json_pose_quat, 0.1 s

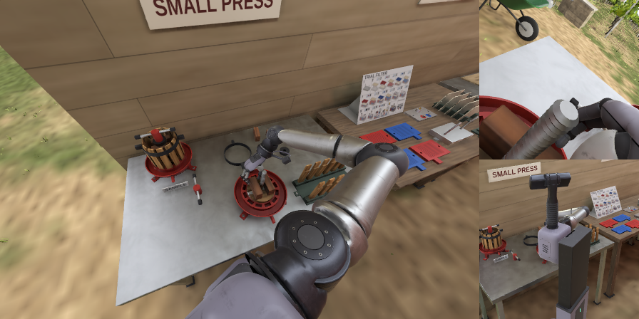R 331 -309 147, -21 8 -97, 36 93 0, 34, tips 13 15 104, 21 63 106, 6 62 105, -8 36 49. Base. Head -40 52. Camera 108 -51 710, 47 -39 -79, -64 -77 0
{"arm": {"position": [0.331, -0.309, 0.147], "rotation": [0.111, -0.179, -0.977, -0.022], "gripper": 0.034, "thumb": [0.013, 0.015, 0.104], "index": [0.021, 0.063, 0.106], "middle": [0.006, 0.062, 0.105], "ring": [-0.008, 0.036, 0.049]}, "base": [0.000, 0.000, 0.000], "head": [-0.697, 0.909]}

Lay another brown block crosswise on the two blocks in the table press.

{"arm": {"position": [0.330, -0.309, 0.188], "rotation": [0.111, -0.180, -0.977, -0.022], "gripper": 0.035, "thumb": [0.012, 0.015, 0.104], "middle": [0.006, 0.063, 0.105], "ring": [-0.008, 0.035, 0.054]}}
